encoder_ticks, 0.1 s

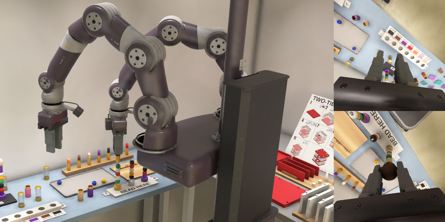R joints -39 25 42 83 -1 30 -16, 371 59 173, 1 0 -100, -83 56 -1, 33. L joints 20 14 33 99 0 34 0, 395 311 241, -1 -1 -100, -34 94 0, 26. Torso joints 813. Base. Camera -883 1168 902, 64 -69 -33, -72 -69 5
1607,2331,2521,2990,2039,2395,1864,33,2276,2210,2422,3180,2050,2433,2043,26,813,0,0,2048

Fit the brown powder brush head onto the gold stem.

1608,2338,2525,2988,2039,2386,1863,29,2276,2210,2422,3180,2050,2433,2043,26,813,0,0,2048
